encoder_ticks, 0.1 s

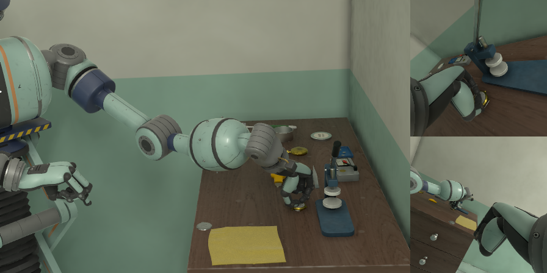R joints 69 48 -77 127 -149 36 -122, 500 -3 123, 28 49 -83, 63 56 54, 0, tips 21 44 80, 18 46 124, 6 44 75, -10 40 66. L joints 59 12 -3 46 -31 -99 77, 679 449 3, 0 4 -100, 4 -100 -4, 0, tips 17 -36 106, 19 -55 107, 7 -44 65, -10 -42 57. Torso joints 302. Camera 1538 -554 680, -71 61 -35, 66 75 -6
2828,2596,1170,3496,349,2459,659,0,21,44,80,18,46,124,6,44,75,-10,40,66,2723,2181,2019,2574,1695,922,2928,0,17,-36,106,19,-55,107,7,-44,65,-10,-42,57,302

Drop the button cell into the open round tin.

2828,2596,1170,3496,350,2459,659,0,21,45,80,17,48,124,6,43,75,-10,40,66,2726,2181,2019,2572,1695,920,2927,0,18,-39,105,20,-53,107,7,-44,64,-10,-42,57,302
